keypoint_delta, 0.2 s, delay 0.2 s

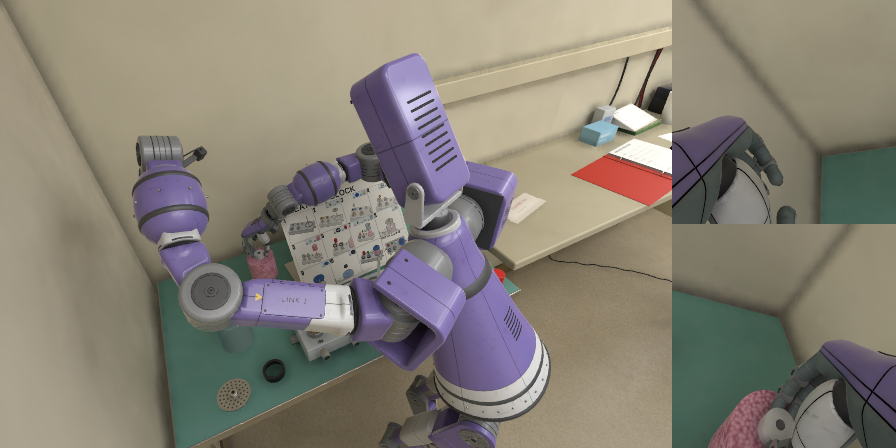R -294 768 874, 0 100 1, -98 -1 21, 23, tips 14 27 124, 24 65 126, 7 64 125, -10 41 57. L -420 487 691, 0 100 0, 82 0 -57, 12, tips 17 -28 106, 17 -66 108, 6 -43 74, -10 -41 66. Base. Camera 910, -4 61 79, 100 7 0

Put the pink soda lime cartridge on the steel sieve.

R518455463486499510514500487t503521494i498487497m500492497r500501499 L500500500t500501500i500501500m500500500r500500499 B500500500
